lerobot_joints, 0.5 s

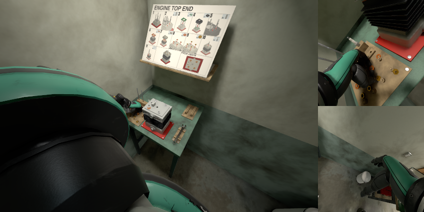R joints 18 73 28 112 78 -103 14, 378 -440 493, 0 0 -100, 100 0 0, 96, tips 15 -12 123, 21 106 124, 4 106 125, -13 107 122, -28 104 102. L joints 12 83 -61 76 -20 15 97, 346 548 5, 0 1 -100, -98 19 0, 6, tips 18 -30 107, 18 -60 108, 6 -43 74, -10 -40 66, -21 -39 59. Torso joints 406. Base. Head 43 45. Camera 64 55 641, 51 48 -71, 68 -73 -1
{"right_j1.pos": 17.5, "right_j2.pos": 72.9, "right_j3.pos": 28.4, "right_j4.pos": 112.4, "right_j5.pos": 77.7, "right_j6.pos": -102.8, "right_j7.pos": 14.0, "right_grip.pos": 100, "right_thumb_x.pos": 14.9, "right_thumb_y.pos": -12.0, "right_thumb_z.pos": 123.1, "right_index_x.pos": 21.1, "right_index_y.pos": 105.6, "right_index_z.pos": 124.2, "right_middle_x.pos": 3.9, "right_middle_y.pos": 106.3, "right_middle_z.pos": 125.3, "right_ring_x.pos": -12.6, "right_ring_y.pos": 106.7, "right_ring_z.pos": 121.6, "right_little_x.pos": -28.2, "right_little_y.pos": 104.4, "right_little_z.pos": 102.2, "left_j1.pos": 12.1, "left_j2.pos": 82.6, "left_j3.pos": -60.5, "left_j4.pos": 75.8, "left_j5.pos": -19.7, "left_j6.pos": 14.5, "left_j7.pos": 97.0, "left_grip.pos": 6, "left_thumb_x.pos": 17.5, "left_thumb_y.pos": -30.5, "left_thumb_z.pos": 106.6, "left_index_x.pos": 18.3, "left_index_y.pos": -59.6, "left_index_z.pos": 108.2, "left_middle_x.pos": 6.3, "left_middle_y.pos": -43.4, "left_middle_z.pos": 74.4, "left_ring_x.pos": -9.8, "left_ring_y.pos": -40.3, "left_ring_z.pos": 66.0, "left_little_x.pos": -21.2, "left_little_y.pos": -39.0, "left_little_z.pos": 59.5, "t1.pos": 405.6, "forward.pos": 0.0, "left.pos": 0.0, "turn_left.pos": 0.0, "pan.pos": 43.0, "tilt.pos": 44.9}

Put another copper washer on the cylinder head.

{"right_j1.pos": 17.5, "right_j2.pos": 72.9, "right_j3.pos": 28.3, "right_j4.pos": 112.4, "right_j5.pos": 77.7, "right_j6.pos": -102.8, "right_j7.pos": 14.0, "right_grip.pos": 100, "right_thumb_x.pos": 14.9, "right_thumb_y.pos": -12.0, "right_thumb_z.pos": 123.1, "right_index_x.pos": 21.1, "right_index_y.pos": 105.6, "right_index_z.pos": 124.3, "right_middle_x.pos": 3.9, "right_middle_y.pos": 106.3, "right_middle_z.pos": 125.3, "right_ring_x.pos": -12.6, "right_ring_y.pos": 106.7, "right_ring_z.pos": 121.6, "right_little_x.pos": -28.2, "right_little_y.pos": 104.3, "right_little_z.pos": 102.2, "left_j1.pos": 12.3, "left_j2.pos": 83.5, "left_j3.pos": -60.7, "left_j4.pos": 76.8, "left_j5.pos": -19.8, "left_j6.pos": 14.4, "left_j7.pos": 97.6, "left_grip.pos": 0, "left_thumb_x.pos": 17.5, "left_thumb_y.pos": -33.2, "left_thumb_z.pos": 104.8, "left_index_x.pos": 19.2, "left_index_y.pos": -54.3, "left_index_z.pos": 106.5, "left_middle_x.pos": 6.4, "left_middle_y.pos": -43.5, "left_middle_z.pos": 68.5, "left_ring_x.pos": -9.8, "left_ring_y.pos": -40.2, "left_ring_z.pos": 61.2, "left_little_x.pos": -20.5, "left_little_y.pos": -39.5, "left_little_z.pos": 54.8, "t1.pos": 405.6, "forward.pos": 0.1, "left.pos": 0.0, "turn_left.pos": 0.0, "pan.pos": 43.0, "tilt.pos": 44.9}
